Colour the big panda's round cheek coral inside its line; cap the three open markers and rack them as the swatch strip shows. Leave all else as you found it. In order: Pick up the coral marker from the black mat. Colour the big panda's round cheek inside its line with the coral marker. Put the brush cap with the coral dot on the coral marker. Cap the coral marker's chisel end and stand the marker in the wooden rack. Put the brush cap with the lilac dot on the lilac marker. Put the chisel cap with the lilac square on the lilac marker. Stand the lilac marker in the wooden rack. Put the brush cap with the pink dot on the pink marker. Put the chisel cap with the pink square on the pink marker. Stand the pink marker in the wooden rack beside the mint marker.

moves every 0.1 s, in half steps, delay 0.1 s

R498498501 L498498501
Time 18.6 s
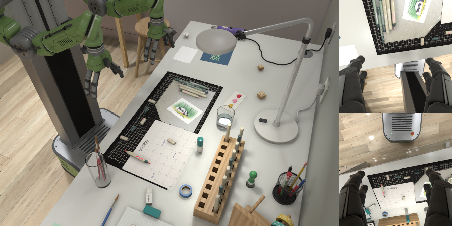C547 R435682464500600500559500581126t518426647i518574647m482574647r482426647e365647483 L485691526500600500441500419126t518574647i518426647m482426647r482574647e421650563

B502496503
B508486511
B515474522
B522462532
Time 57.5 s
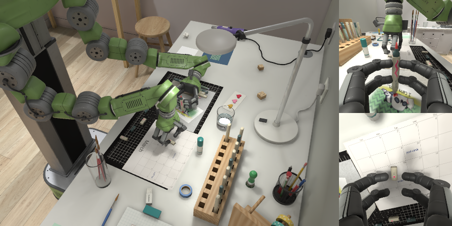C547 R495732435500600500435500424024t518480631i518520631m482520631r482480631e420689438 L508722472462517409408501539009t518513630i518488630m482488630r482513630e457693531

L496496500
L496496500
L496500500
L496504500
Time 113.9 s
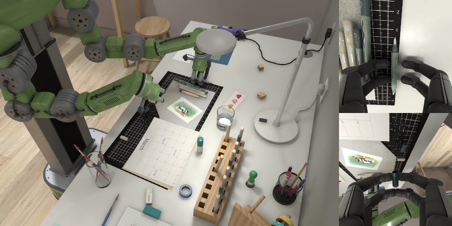C547 R483700476510569571404489524006t518489630i518511630m482506630r482494630e405686438 L533739530501600500541500591022t518519630i518481630m482482630r482519630e456687531

R570406555570492476500 Lt500497500i500502500m500502500r500498500
R571408557570496476500 L498500501t500495500i500504500m500504500r500495500
R571410557566498475500
R571414557556500479500 Lt500497500i500504500m500504500r500495500
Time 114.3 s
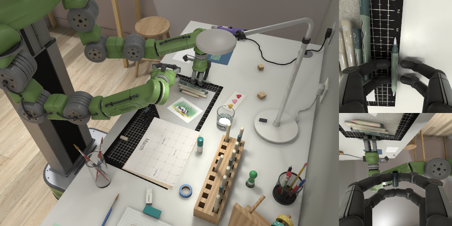C547 R499679489513525596401496514006t518489630i518511630m482506630r482494630e417686436 L533739530501600500541500591015t518515630i518484630m482484630r482516630e456687531

R565420553543500484500 Lt500497500i500504500m500504500r500495500
R547438541526502489500 Li500504501m500504501r500495501
R528460527513502495500 Lt500497500i500504501m500499501r500500501
R512480514 Lt500499498i500504498m500504498r500495497
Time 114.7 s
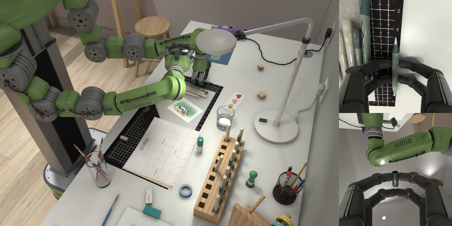C547 R510665498513502599401501513006t518489630i518511630m482506630r482494630e427682439 L533739530501600500541500591010t518512631i518486631m482487631r482513632e456687531

L497500499t500493495i500513492m500513492r500486491
L497496499t500488491i500520486m500522485r500479484
R497498499 L497488499t500487491i500521486m500522485r500479485
L497476499i500519487m500521486
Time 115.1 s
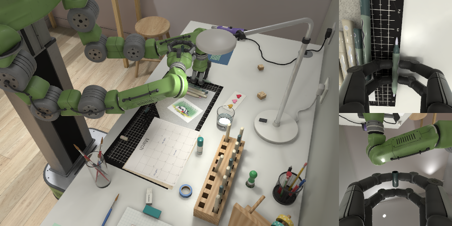C547 R511664499514502599401501514006t518489630i518511630m482506630r482494630e427682439 L533739530500600500541500591006t518511629i518489629m482489629r482511629e456687531

L497466497496496502500t500488493m500520487r500480487
L493460492488484503500
L488456487477472507500
L482456482464458513500
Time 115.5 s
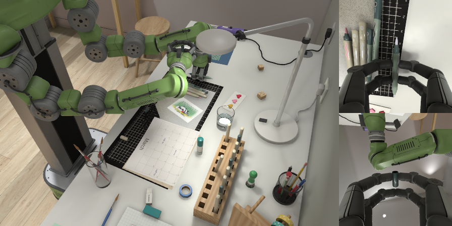C547 R511664499514502599401501514006t518489630i518511630m482506630r482494630e427682439 L531731528498600491530509595006t518511629i518489629m482489629r482511629e456681533

L479456474456446518500e500462526
Re504518498 L475456471452442526500e499474529
Re504518500 L475456471450442531500e501486530
L475460471451444538500e501498528
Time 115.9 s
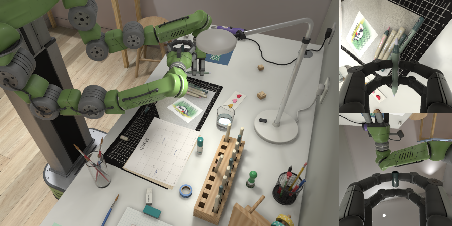C547 R511664499514502599401501514006t518489630i518511630m482506630r482494630e427684439 L527721522493589456485543589006t518511629i518489629m482489629r482511629e455675538

L477458470450448542500e502502525
L477460470452452548500e501506523
L474462469453456554500e499512520
L474460469454462556500e498514516
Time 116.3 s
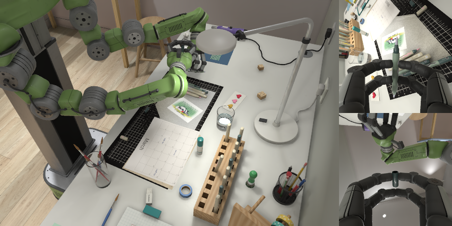C547 R511664499514502599401501514006t518489630i518511630m482506630r482494630e428684439 L522712514488564424438555556006t518511629i518489629m482489629r482511629e454676543

L474460469453466560500e494518511
R498500501 L474462469455472564500e494520507
R498502505e503498501 L476462467456478566500e490532502
R499506513e502506506 L475460465457484563500
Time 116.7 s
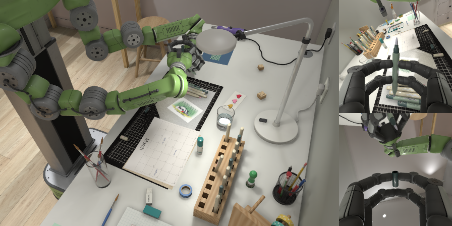C547 R511664500514502599401501514006t518489630i518511630m482506630r482494630e428684439 L517702507486529405408531523006t518511629i518489629m482489629r482511629e451681545

R499510520 L472458464460490560500
R499512520 L473460466471494544500
R500512515 L477468470481498527500
R499508509 L483478481490500513500
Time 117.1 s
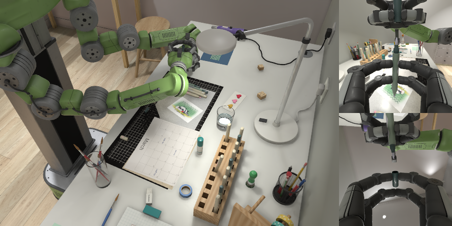C547 R511667504514502599401501514006t518489630i518511630m482506630r482494630e428685441 L512693500486502401401502514006t518511629i518489629m482489629r482511629e446682542

R499506503
R498502501500502500500 L497496497
hold
L497498499500500500500
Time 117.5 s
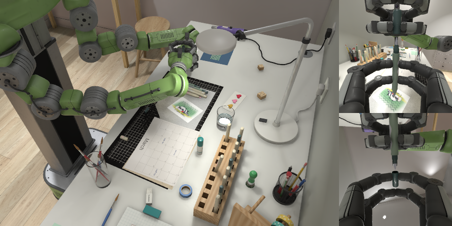C547 R512668504515502599401501515006t518489630i518511630m482506630r482494630e428686441 L511692499486500401401501514006t518511629i518489629m482489629r482511629e446681542

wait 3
R497500497
R497502497
R497504497502498499500
R497506499
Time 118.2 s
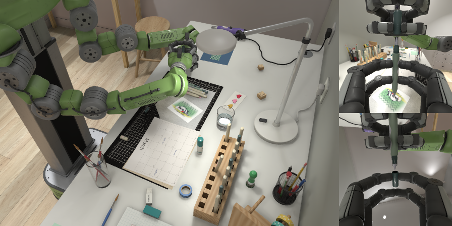C547 R512668504514502599401501514006t518489630i518511630m482506630r482494630e428686441 L511692499486500401401500514006t518511629i518489629m482489629r482511629e446681542

R497508499
R496512500
R496516500
R497516499
